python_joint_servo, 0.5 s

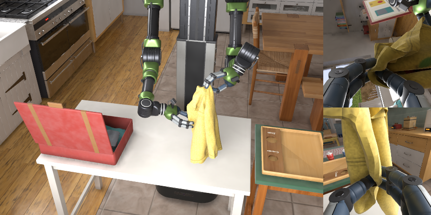R joints -8 27 49 80 -96 -9, 631 86 254, 40 90 -17, 91 -41 1, 0, tips 0 -6 146, 12 4 147, -12 4 148. L joints 12 18 114 31 -106 -57, 629 151 460, 55 -80 -24, 1 30 -95, 0, tips 0 3 145, 12 -8 147, -12 -8 147. Torso joints 767. Base. Camera 1936 265 1232, -80 -20 -56, -23 97 -1
right.servo_j([-0.145, 0.477, 0.851, 1.403, -1.675, -0.157])
right.gripper.move(0.000)
right.move_thumb(0.000, -0.006, 0.146)
right.move_index(0.012, 0.004, 0.147)
right.move_middle(-0.012, 0.004, 0.148)
left.servo_j([0.203, 0.309, 1.990, 0.547, -1.856, -0.993])
left.gripper.move(0.000)
left.move_thumb(0.000, 0.003, 0.145)
left.move_index(0.012, -0.008, 0.147)
left.move_middle(-0.012, -0.008, 0.147)
torso.move(0.767)
base.move(0.000, 0.000, 0.000)

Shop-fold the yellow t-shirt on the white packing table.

right.servo_j([-0.128, 0.444, 0.939, 1.374, -1.672, -0.121])
right.move_thumb(0.000, 0.026, 0.125)
right.move_index(0.012, -0.020, 0.132)
right.move_middle(-0.012, -0.024, 0.131)
left.servo_j([0.202, 0.305, 1.993, 0.543, -1.853, -0.986])
left.move_thumb(0.000, -0.027, 0.124)
left.move_index(0.012, 0.016, 0.134)
left.move_middle(-0.012, 0.018, 0.133)
